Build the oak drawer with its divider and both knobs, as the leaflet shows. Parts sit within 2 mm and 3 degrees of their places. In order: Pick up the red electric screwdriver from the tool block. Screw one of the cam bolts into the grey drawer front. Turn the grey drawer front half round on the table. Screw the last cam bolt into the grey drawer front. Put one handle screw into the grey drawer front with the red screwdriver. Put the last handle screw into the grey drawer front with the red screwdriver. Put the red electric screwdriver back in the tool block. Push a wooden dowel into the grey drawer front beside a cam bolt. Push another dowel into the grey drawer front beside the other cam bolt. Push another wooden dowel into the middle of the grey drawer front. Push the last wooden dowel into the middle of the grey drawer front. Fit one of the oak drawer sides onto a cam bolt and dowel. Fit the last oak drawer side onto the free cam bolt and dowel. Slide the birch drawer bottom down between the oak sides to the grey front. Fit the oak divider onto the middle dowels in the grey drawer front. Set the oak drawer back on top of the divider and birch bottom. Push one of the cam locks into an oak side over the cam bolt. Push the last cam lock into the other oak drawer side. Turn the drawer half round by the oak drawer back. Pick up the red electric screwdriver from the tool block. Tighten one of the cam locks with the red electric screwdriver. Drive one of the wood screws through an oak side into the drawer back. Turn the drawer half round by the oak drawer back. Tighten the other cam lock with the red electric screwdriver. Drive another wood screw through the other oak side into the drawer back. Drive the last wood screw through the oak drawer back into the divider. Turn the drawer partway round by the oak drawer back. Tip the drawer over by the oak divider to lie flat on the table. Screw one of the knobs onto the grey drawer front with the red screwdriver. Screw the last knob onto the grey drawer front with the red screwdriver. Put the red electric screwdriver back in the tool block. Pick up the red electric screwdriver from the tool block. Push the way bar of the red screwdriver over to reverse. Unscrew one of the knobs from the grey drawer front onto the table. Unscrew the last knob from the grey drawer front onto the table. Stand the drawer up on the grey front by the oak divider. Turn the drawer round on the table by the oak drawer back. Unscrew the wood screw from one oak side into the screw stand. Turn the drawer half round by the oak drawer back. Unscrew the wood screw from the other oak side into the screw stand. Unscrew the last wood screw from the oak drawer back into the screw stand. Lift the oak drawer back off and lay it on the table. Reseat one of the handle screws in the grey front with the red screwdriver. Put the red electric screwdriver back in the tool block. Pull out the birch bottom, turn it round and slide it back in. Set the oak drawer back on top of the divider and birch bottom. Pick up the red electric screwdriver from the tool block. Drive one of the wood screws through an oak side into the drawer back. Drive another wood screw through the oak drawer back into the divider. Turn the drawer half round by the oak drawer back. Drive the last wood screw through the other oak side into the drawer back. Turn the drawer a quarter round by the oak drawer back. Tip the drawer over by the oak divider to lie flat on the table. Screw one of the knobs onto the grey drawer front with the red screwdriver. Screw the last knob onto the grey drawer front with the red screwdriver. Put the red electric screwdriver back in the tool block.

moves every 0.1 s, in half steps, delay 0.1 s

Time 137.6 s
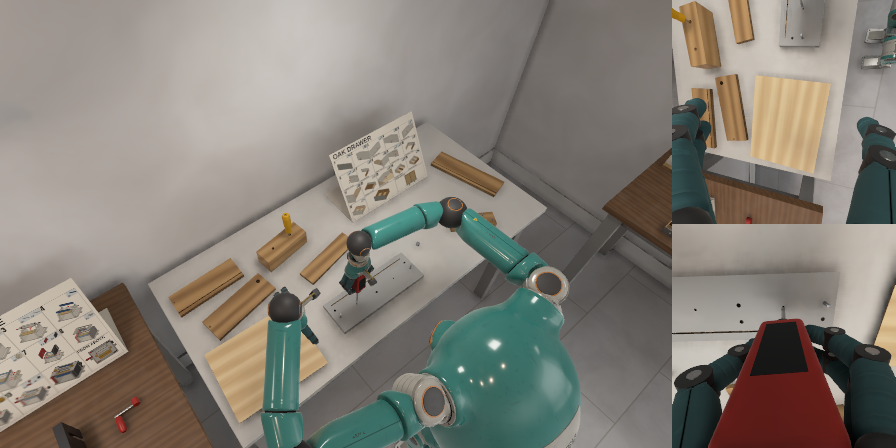C554 R510811419499600500420499439035t500473644i512525646m488526646e579754446 L468768371502593536559529424126t500580643i512421644m488421644e472736278

R500498500
R498498500
R497496497
R495496497
